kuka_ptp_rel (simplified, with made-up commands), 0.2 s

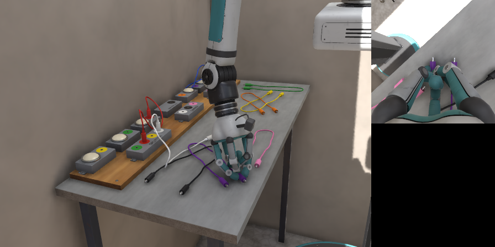R joints -40 59 114 68 27 -21, 298 336 16, -31 28 -91, 94 -5 -34, 19, tips 0 20 114, -4 5 131, 7 8 146, 15 -15 89, -11 -5 146. Torso joints 884. Base. Camera 79 1074 473, 41 -83 -38, -91 -42 -5

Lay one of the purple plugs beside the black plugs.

PTP_REL {A1 0.92, A2 -2.69, A3 1.00, A4 1.68, A5 -0.49, A6 2.31}
GRIP(17.8)
